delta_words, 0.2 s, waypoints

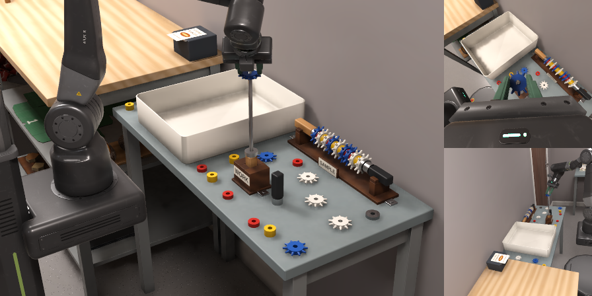R 43 655 1561, 7 75 65, 99 0 -10, 35. Base. Camera 979, -2 49 87, 100 4 0

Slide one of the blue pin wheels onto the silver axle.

R down 26 tipaway 0 close 6 B500500500
